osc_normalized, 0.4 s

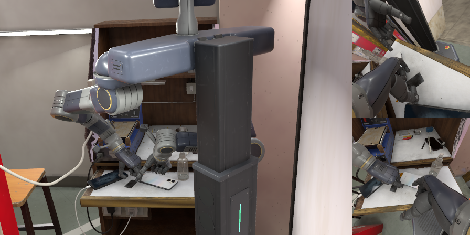R 270 27 855, 45 42 -79, 41 -88 -24, 64, tips 15 -7 124, 15 100 125, 6 44 74, -10 40 67, -21 39 60. L 389 32 770, -1 0 -100, 92 40 -1, 27, tips 16 -18 107, 16 -76 108, 6 -44 75, -10 -40 66, -21 -39 59. Camera -769 680 1524, 74 -58 -35, -63 -78 -5

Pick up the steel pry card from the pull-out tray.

[0.000, 0.000, 0.000, 0.000, 0.000, 0.000, -0.34, 0.000, 0.000, 0.000, 0.000, 0.000, 0.000, 0.000, 0.000, 0.000, 0.000, 0.000, 0.000, 0.000, 0.000, 0.000, -0.003, -0.002, -0.087, 0.005, -0.008, 0.000, 0.43, 0.000, 0.000, 0.000, 0.000, 0.000, 0.000, 0.000, 0.000, 0.000, 0.000, 0.000, 0.000, 0.000, 0.000, 0.000]
